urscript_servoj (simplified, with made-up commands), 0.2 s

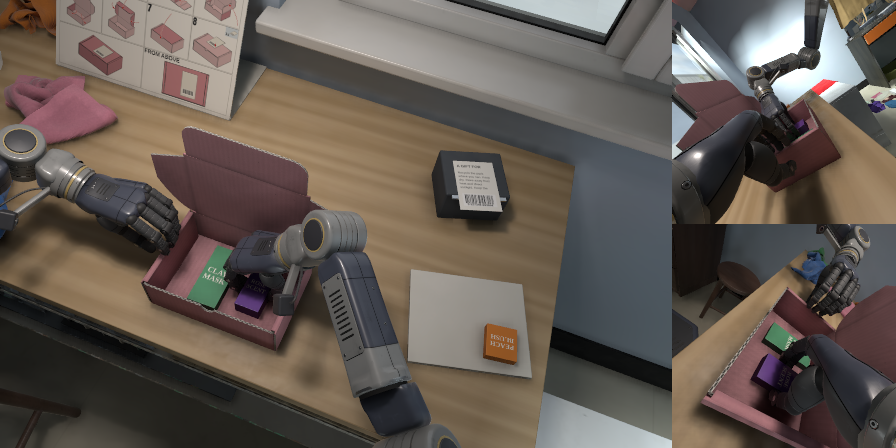R joints 24 49 -65 78 73 -77 -53, 469 -3 25, 0 0 -100, -4 100 0, 38, tips 16 19 124, 24 72 125, 6 72 125, -10 43 56, -22 42 51. L joints 67 57 -88 77 127 -74 -90, 449 162 72, 3 -54 -84, -4 84 -54, 23, tips 15 -28 124, 21 -66 125, 5 -66 125, -12 -67 121, -27 -68 109. Torso joints 528. Base. Camera 122 -223 807, 55 16 -82, 38 -92 8
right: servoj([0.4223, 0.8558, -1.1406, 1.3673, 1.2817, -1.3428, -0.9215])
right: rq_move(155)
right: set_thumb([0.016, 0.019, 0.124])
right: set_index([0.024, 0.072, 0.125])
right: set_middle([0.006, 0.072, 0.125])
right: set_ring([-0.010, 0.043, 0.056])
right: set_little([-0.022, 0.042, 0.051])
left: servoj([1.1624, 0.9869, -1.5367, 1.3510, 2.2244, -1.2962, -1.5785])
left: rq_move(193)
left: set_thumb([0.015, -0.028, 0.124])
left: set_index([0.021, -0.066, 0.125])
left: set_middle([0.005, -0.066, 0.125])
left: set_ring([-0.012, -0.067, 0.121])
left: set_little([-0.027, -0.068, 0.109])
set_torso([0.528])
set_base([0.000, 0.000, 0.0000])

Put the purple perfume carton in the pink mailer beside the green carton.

right: servoj([0.4210, 0.8575, -1.1398, 1.3664, 1.2828, -1.3436, -0.9206])
right: rq_move(158)
right: set_thumb([0.015, 0.018, 0.124])
right: set_index([0.024, 0.073, 0.125])
right: set_middle([0.007, 0.073, 0.125])
right: set_ring([-0.011, 0.042, 0.056])
right: set_little([-0.021, 0.041, 0.051])
left: servoj([1.1584, 0.9861, -1.5432, 1.3450, 2.2151, -1.2934, -1.5781])
left: rq_move(199)
left: set_index([0.020, -0.064, 0.125])
left: set_middle([0.005, -0.062, 0.125])
set_base([0.000, 0.000, -0.0004])
